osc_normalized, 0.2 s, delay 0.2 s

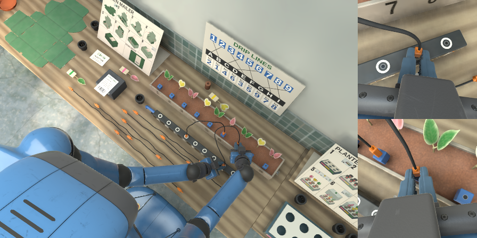R 635 -137 104, 59 43 -69, 59 -80 0, 11. L 516 -133 55, 64 -35 -69, -49 -87 -1, 11. Base. Camera 151 -167 1510, 27 23 -94, 64 -77 0

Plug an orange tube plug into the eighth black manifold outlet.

[0.000, 0.000, 0.000, 0.000, 0.000, 0.000, 1.00, 0.003, -0.003, 0.001, -0.005, 0.001, -0.003, 1.00, 0.000, 0.000, 0.000]
